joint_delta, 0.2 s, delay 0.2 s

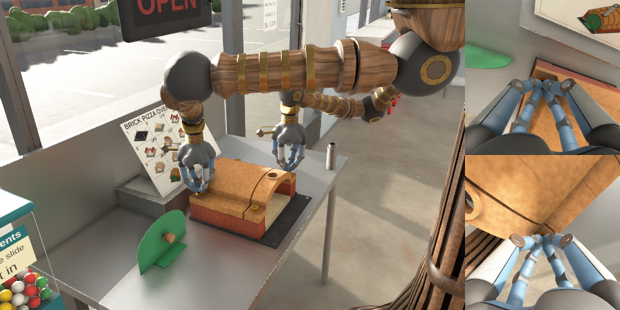R joints 58 42 -95 124 46 -111 155, 502 -138 139, 0 1 -100, -8 -100 -1, 7, tips 0 -13 180, 13 0 179, 1 13 179, -13 0 179. L joints 30 90 -118 88 91 -61 -147, 721 137 134, 1 -2 -100, 91 -42 1, 6, tips 0 12 179, 13 0 179, -1 -13 179, -14 0 179. Torso joints 454. Base. Camera 37 1026 787, 47 -77 -43, -86 -50 -4

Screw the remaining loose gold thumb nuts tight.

R498526482500514521411498t500500499i499500499m500499499r500499500 L499499499499499501500499t500500500i499500500m500501500r502500500
